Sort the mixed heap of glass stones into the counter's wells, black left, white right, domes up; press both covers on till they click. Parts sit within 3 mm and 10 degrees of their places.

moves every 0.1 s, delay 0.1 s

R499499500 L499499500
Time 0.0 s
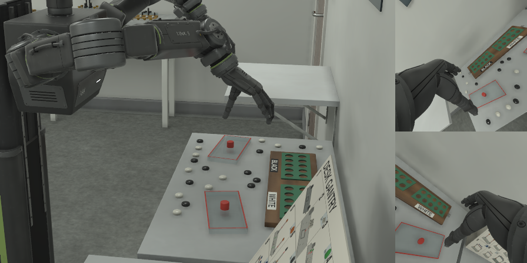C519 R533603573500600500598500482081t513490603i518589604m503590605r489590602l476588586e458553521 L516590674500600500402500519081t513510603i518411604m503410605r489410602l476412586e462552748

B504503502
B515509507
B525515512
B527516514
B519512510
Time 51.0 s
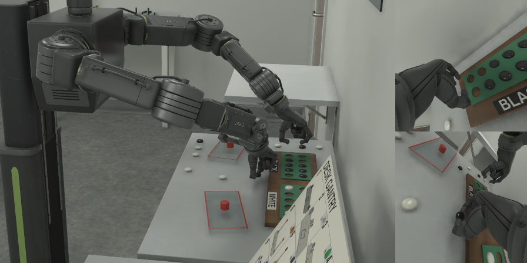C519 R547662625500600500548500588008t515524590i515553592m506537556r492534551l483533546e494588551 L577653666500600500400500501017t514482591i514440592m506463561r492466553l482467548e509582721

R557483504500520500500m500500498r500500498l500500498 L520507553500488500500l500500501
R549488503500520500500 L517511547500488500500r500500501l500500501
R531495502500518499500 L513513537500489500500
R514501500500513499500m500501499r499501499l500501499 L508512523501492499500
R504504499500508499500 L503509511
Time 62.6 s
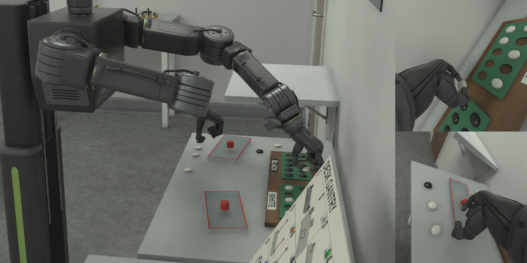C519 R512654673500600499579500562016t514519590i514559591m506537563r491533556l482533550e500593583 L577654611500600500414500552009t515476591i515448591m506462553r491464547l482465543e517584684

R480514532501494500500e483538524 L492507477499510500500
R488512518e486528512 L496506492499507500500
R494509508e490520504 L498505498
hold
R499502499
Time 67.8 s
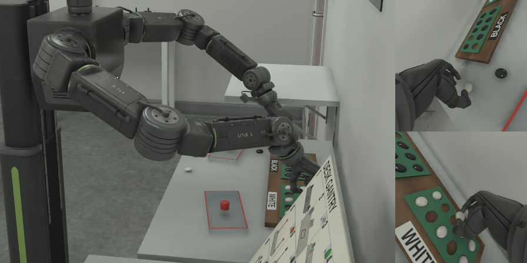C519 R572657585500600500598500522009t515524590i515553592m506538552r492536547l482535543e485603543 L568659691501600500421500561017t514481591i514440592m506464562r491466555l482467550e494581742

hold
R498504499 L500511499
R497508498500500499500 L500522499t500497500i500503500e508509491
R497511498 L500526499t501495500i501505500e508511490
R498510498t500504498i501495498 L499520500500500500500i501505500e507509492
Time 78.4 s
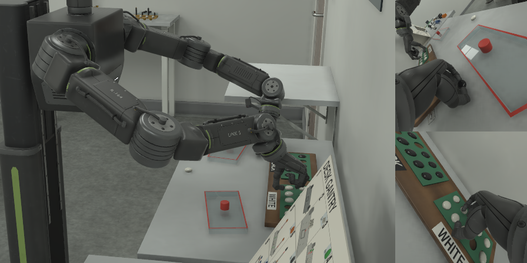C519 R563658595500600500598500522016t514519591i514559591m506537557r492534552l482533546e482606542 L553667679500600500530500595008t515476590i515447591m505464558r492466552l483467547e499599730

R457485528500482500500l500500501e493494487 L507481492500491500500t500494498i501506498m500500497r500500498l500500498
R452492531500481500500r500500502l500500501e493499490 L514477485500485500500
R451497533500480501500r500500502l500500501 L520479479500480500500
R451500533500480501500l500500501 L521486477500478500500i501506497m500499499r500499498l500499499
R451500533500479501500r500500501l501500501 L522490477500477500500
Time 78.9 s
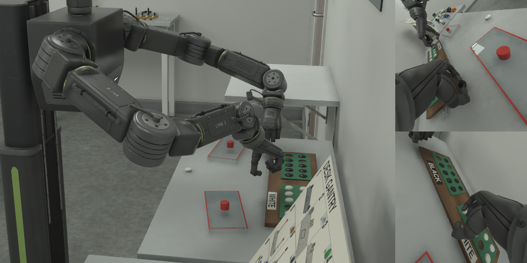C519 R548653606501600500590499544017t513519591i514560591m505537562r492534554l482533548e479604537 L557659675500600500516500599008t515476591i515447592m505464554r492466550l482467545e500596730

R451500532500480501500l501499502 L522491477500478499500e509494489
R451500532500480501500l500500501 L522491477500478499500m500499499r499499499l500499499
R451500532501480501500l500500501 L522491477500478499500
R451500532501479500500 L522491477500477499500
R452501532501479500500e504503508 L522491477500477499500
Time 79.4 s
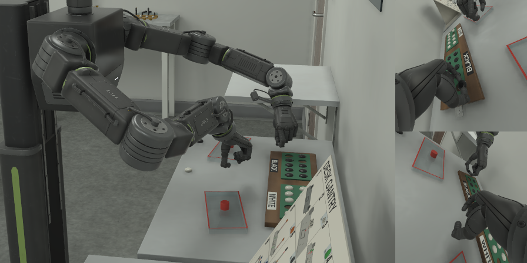C519 R527653621500600499573500568017t513519591i514560591m505537562r492534555l482533550e478606537 L567656665500600500483500599009t515476591i515448591m505462553r492465548l482465543e504594725

R452502533500480500500 L522493477500477499500
R452504533500480501500 L522496477499478499500
R452509532500480501500 L522503477500478500500
R454513530500480501500 L521507478500478500500
R466513522500482500500 L514508484500480500500
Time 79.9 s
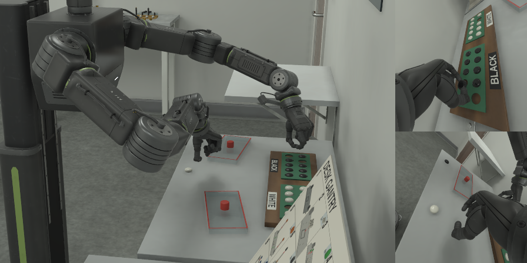C519 R507655635501600500549500587017t513519591i514560591m505537562r492534555l482533550e480609541 L577654655500600500451500587009t515476591i515448591m505462553r491465548l482465543e509592718

R481510512500485500500 L507506491500483499500e505495491
R493506504501490500500 L502505497500489499500
R498505501 L499504499500494499500
L498503500
hold
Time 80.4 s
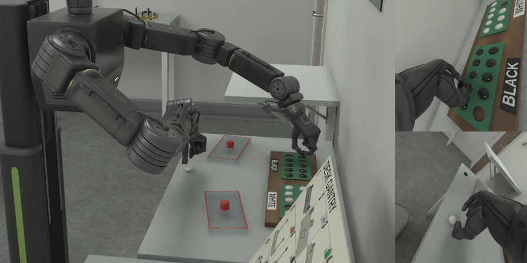C519 R499659641501600500531500595017t513519591i514560591m505537562r492534555l482533550e481611545 L581657651500600500433500575009t515476591i515448591m505462553r491465548l482465543e511591713

L499500500
R499500499
hold
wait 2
R499510500 L499503500
R499521499499500500500t501503500i500498501 L499508501
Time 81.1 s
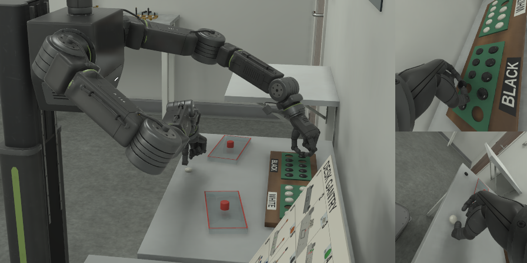C519 R499660641500600500531500595017t513519591i514560591m505537562r492534555l482533550e481611545 L581657651500600500433500574009t515476591i515448591m505462553r491465548l482465543e511591713

R499524499t501505500i500495501 L499510500501500500500
R499519499i501495500 L499510500t501495498i501504499r500499499
R498511500500500500500i501494500 L499508500t500498499i500501499r500499500
Ri501494500 L499506500t500501500i500499500r500501500
Rt500498499i500499500 Lt500502500r500501500
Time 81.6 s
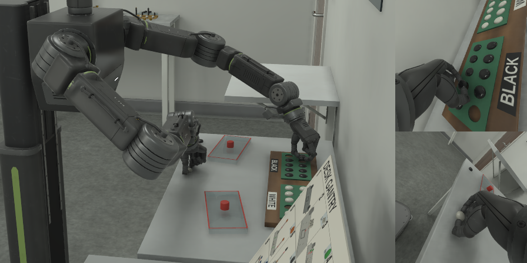C519 R499667640500600500531500595010t514523591i515555591m505537562r492534555l482533550e479614545 L581661651500600500433500574009t515476591i515447591m505462553r491464547l482465543e511593712

Rt500501499i500498499m500500499r500500499l500500499 Lt500503500i500498500
Rt501505498i501496498m501500497r500500497l501500498 L499494500t500503500i500497500
R499501499 L497487501t499503500i499494500m500501504r500501502l500502502
R499496499t501506499i501494499m500500497l501500498 L488477506500503500500m500500505r500501505l501502503
R499491499m500500497r500500498l500500498 L478472512500505500500m500500505l500501504
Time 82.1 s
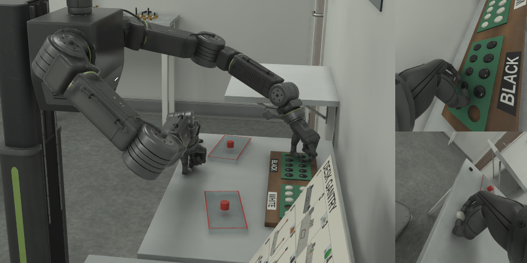C519 R499667641500600500531500595009t514524590i515553590m506537560r492534553l482533548e479614545 L581661651500600500433500574015t515480591i515443591m505462554r492466548l482465543e511593712

R500487499t501506498r500500498l500500498e505491498 L468477520500507500500m500500505
R503484497500502500500t501507497i501493497m500500497r500500498l500500498e504489496 L460487525500508500500m500501504r500500502l500500502
R515480484500508500500e501485487 L457495527500509501500m500501503r500500502
R529475470500514500500m500500498r500500498l500501498 L455499527499509501500m500500502l500500501
R540475459500518500500m500500498r500500498 L455500527500508501500r500500502l500500501e474493536
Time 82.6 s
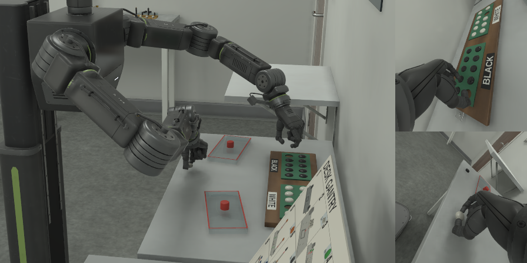C519 R500662639500600500533500594008t515524590i515553592m505537555r492533550l482533546e480611544 L569653659501600501440500580017t514481591i514440591m505463561r492466553l482467548e504588728

R544478455500519500500 L455499527500508501500l500500501
R545484455500520500500 L455499527500508501500
R544489455500520499500m500501499r500501499l500501499 L455500527500509501500l501500501
R544494455500520499500 L455500527500509501500
R544497455500520499500 L455499527500509500500
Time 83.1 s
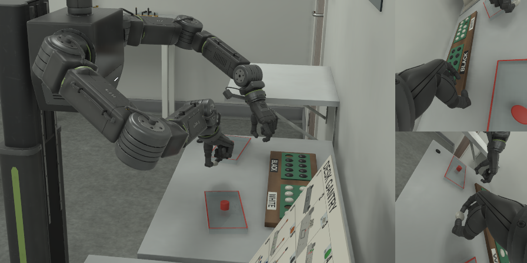C519 R519654621500600500558500581008t515524590i515553592m505537553r492534548l482534544e476603533 L550653671501600500450500587017t514481591i514440591m505463562r492466555l482467549e492585743

R544499455500520500500 L455499527500508500500
R544499455499520500500r499501499e497491493 L455500527500508501500
R544499455499520500500 L456500527500508501500
R545499455499520499500 L456500527500509501500
R544500455500520499500 L455500528500509501500
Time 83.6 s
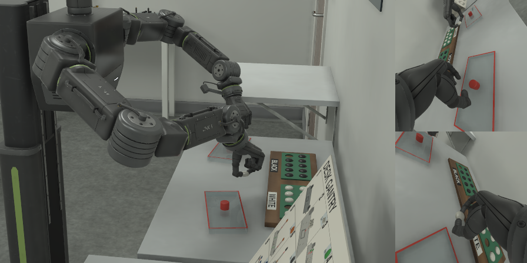C519 R538653601499600500579501561009t515524590i515553592m505538553r491535547l482535543e473600529 L532653683501600500461500592017t514481591i514440591m505463562r492466555l482467550e476583755

R544500455500520499500 L455501528500509501500
R544503455500520499500 L455505528500508501500
R542507457499520499500 L457509526500508500500
R530508469499518499500 L464513522500507500500
R516508484499515499500 L474514516500507501500
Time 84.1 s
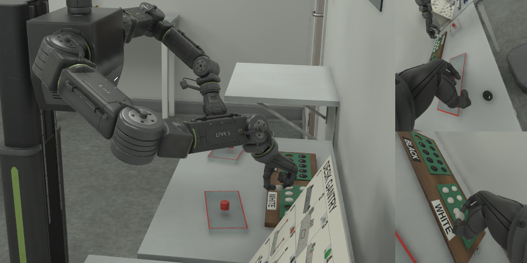C519 R557654582499600500594500535009t515524590i515553592m505538553r491535547l482535543e475600530 L513655695501600500473500596017t514481591i514440591m505463562r492466555l482467550e459578762

R505506494499510499500 L485511509
R501506499 L493508504
hold
hold
hold
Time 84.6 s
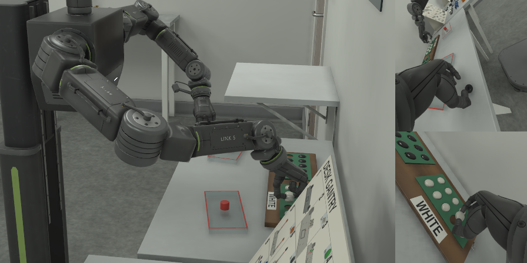C519 R561657578500600499598500521009t515524590i515553592m505538553r491535547l482535543e476601532 L507659700500600500479500598017t514481591i514440591m505463562r492466555l482467550e455577762

hold
L499512500
L499523501t500497500i500502501
L499526501t501495500i501505501
L500519501500500499500
L499511500i500506500
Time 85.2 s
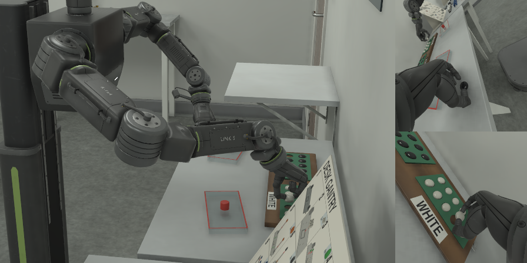C519 R561657578500600499598500521009t515524590i515553592m505538553r491535547l482535543e476601532 L507665700500600500479500598014t514479591i514442592m505463562r492466555l482467550e458579762

Lt500498500i500505500
Lt500502500i500501500
Lt500499499i500502499m500500499r500500499l500500499
Lt501496498i501504498m500500497r500500497l500500498
L499502501
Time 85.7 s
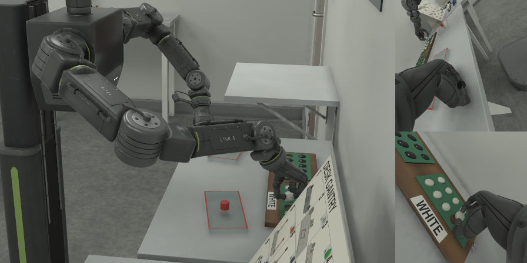C519 R561657577500600499598500521009t515524590i515553592m505538553r491535547l482535543e476601532 L507667700501600500479500598010t514477590i515446590m505463562r492466555l482467549e459580761

L499497501t501495499i501506499m500500497l500500498
L499492501m500500497r500500498l501500498
L500488500500499500500r500500498
L503484497500498500500
L518478488500493500500t500495498i501506498m500500497r500500498l500500498
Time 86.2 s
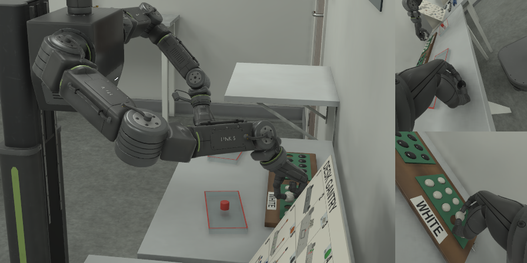C519 R562657578500600499598500521009t515524590i515553592m505538553r491535547l482535543e476601532 L507666700500600500479500598008t515476590i515447591m505463557r492467551l483467546e458579762

L536473478500487500500
L548475471500483500500
L553479469500482500500m500500498r500499498l500499499e540508487
L554484468500481499500
L554487468500481499500
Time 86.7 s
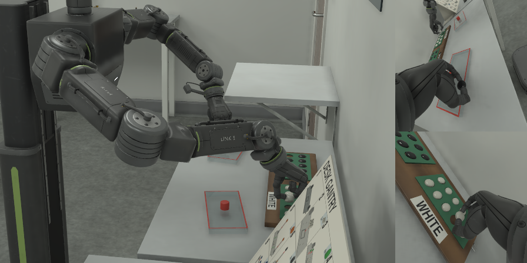C519 R562657578500600499598500521009t515524590i515553592m505538553r491535547l482535543e476601532 L521657692499600500462500592008t515476590i515447591m505463554r492466549l482466544e465581759

L553492468500481499500
L553495468500481499500
L553498468500481499500m500499499r500499499l500499499
L554499468500481499500
L554499468500481499500e542510463
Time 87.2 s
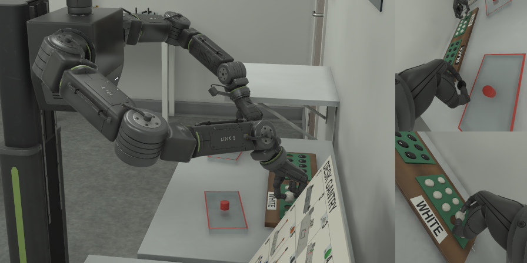C519 R561657578500600499598500521009t515524590i515553592m505538553r491535547l482535543e476601532 L544653678499600500438500578009t515476590i515447591m505463553r492466548l482465543e484585749

L554500468500481499500e541509459
L554503468501481498500r499499500e540508455
L551507470501481498500
L536508478500482499500
L519507488500485499500
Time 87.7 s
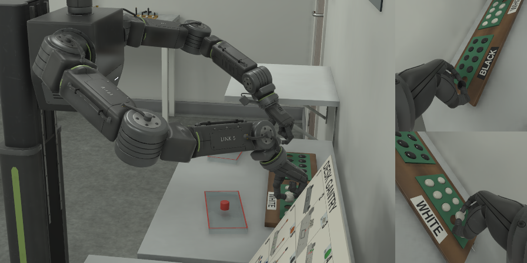C519 R561657578500600499598500521009t515524590i515553592m505538553r491535547l482535543e476601532 L568654664499600500419499558009t515476590i515447591m505462552r491464547l482465543e501589732

L506506496500490499500
L501505500
hold
hold
hold
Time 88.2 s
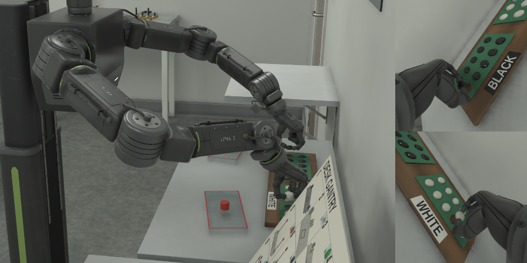C519 R561657578500600499598500521009t515524590i515553592m505538553r491535547l482535543e476601532 L573657661500600500411500546009t515476590i515447591m505462552r491464547l482465543e504591727

L499500500
hold
hold
Rt500506498i501492496r500501500
R499500500 L499500500
R499504499501500500500 L498504500
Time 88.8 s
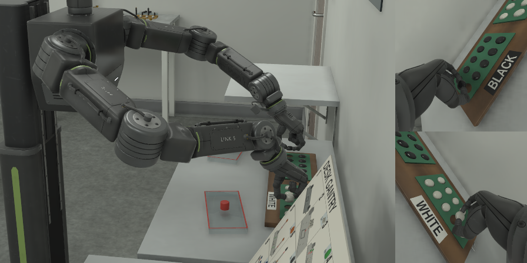C519 R561657578500600499598500521009t515524591i515553591m505538553r491535547l482535543e476601532 L573657661500600500411500546009t515476590i515447591m505462552r491464547l482465543e504591726

R499508498e502500502 L498508501
R498510498 L498510501t499497499i500505498
R499510499t500505498i501495498 L499510500t499499499i500503499m500500501
R499508500t500502499i500498499 L499508500t500499500i500501500m500500501
R499506500t500499500i500501500 L499506500t501500500i500499500m500500499
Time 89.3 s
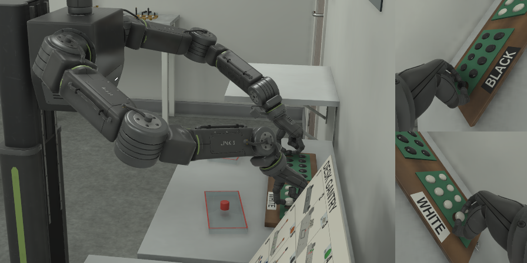C519 R561661577500600500598500521009t515523591i515552591m505538553r491536547l482535543e476602532 L573661661500600500411500546009t514476591i515447591m505462553r491464547l482465543e504593726

Rt500498500i500501500 L499503500t500501500m500500499
Rt500498500i500502500 L499500500t500502500i500498500
R499494500t500497500i500503500 L499494500t500503500i500497500
R497487500t499496500i499506500m500499503r500499502l500499502 L496487501t500504500i500495500m500501503r500500501l500500501
R486478499500498500500t499498499m500500505r500499503l500499503 L485478506500502500500m500502506r500501504l500500503
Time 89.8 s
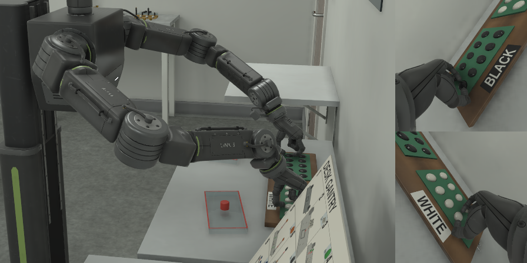C519 R561661577500600500598500521014t515520591i515555591m505538553r491536547l482535543e476602532 L573661661500600500411500546013t515479591i515444592m505462552r491464547l482465543e504594726

R472473497500496500500m500500505 L470473512500504500500t499502500i499497500m500502506r500501503l500501503
R457477495500494500500m500500505r500499505l501498503 L455478518500506500500m500501506r500501505l501502505
R448487494500494500500m500499504l501499503 L444487522500506500500m500499505r500501504l500501503
R444495493500494500500m500499504r500499504l501499503 L439495524500506500500r500501504e465489539
R443499493500494501500r500500502 L438499525500507501500r500500502l500500501e462490537
